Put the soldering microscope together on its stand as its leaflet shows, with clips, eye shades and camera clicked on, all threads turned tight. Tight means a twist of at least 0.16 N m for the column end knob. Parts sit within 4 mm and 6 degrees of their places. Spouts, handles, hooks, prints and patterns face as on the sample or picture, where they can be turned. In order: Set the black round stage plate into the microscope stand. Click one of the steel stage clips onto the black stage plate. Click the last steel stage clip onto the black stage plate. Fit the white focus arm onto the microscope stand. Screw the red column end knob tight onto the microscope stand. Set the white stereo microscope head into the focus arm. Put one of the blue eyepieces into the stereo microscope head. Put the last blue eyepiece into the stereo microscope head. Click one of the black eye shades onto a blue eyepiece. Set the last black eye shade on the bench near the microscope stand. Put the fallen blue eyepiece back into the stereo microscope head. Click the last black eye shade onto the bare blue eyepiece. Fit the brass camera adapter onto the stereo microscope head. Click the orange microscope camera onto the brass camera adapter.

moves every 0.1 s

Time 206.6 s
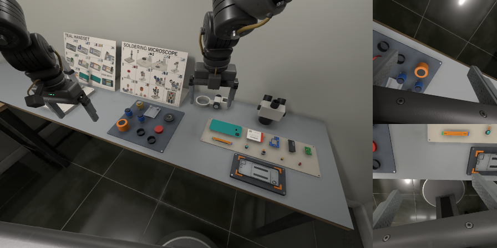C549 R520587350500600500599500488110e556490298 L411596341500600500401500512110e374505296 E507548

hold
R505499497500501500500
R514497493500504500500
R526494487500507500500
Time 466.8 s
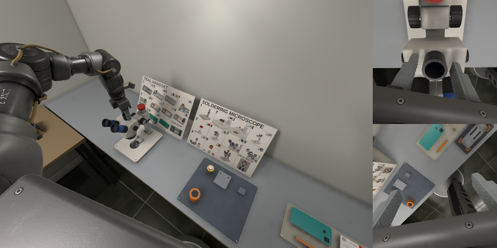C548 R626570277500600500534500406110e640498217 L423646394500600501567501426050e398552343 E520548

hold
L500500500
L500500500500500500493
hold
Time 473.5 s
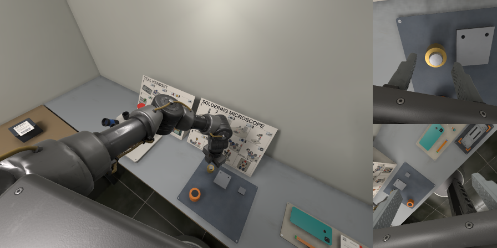C548 R626569277500600500534500406110e640498217 L533690347500600500560500420055e483587338 E520548

L500507499
L500515498
L500521497
L500520498
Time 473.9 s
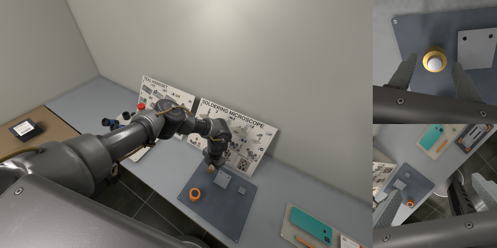C548 R626569277500600500534500406110e640498217 L534695346500600500560500420055e484590336 E520548

L499518499
L499516499
L500510500
hold
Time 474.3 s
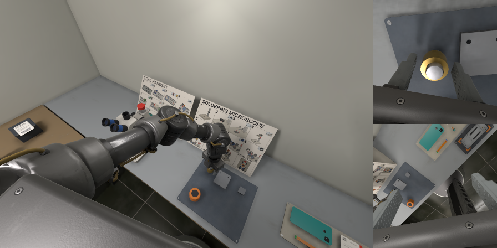C548 R626569277500600500534500406110e640498217 L533700346500600500560500420055e486594333 E520548

L500500500501499499500
L500500500501499499460
L499500500500500500460
L500500500500500500460
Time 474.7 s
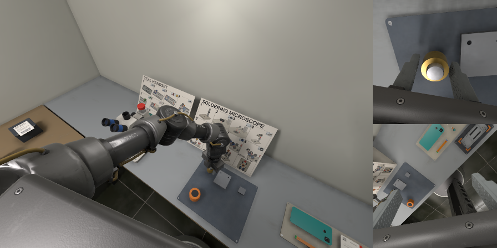C548 R626569277500600500534500406110e640498217 L533700346500600501561500421047e485594333 E520548

L500500499500500500460
L500500500500500500490
L500500500500500500490
L500500500500500500490
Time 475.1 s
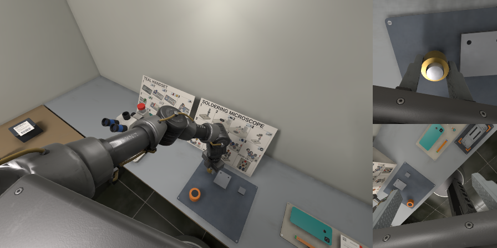C548 R626569277500600500534500406110e640498217 L533700346500600501561500421036e486594333 E520548

hold
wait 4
L499488500
L496476502
L485462507e476472525
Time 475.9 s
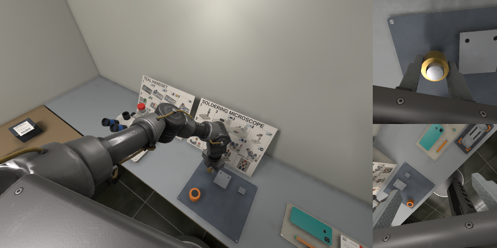C548 R626569277500600500534500406110e640498217 L533698346500600501561500421036e484592335 E520548

L472458512e465467530
L462456516499499500500e456465531
L456457519
L453459520
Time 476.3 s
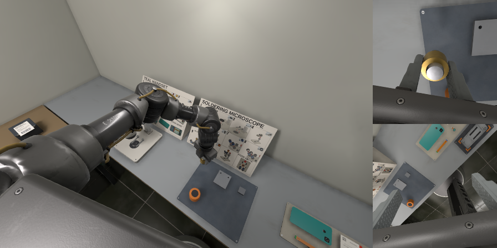C548 R626569277500600500534500406110e640498217 L521681351500600501562500421036e469580346 E520548

L453461520500499500500
L452463520
L452464521
L451465521
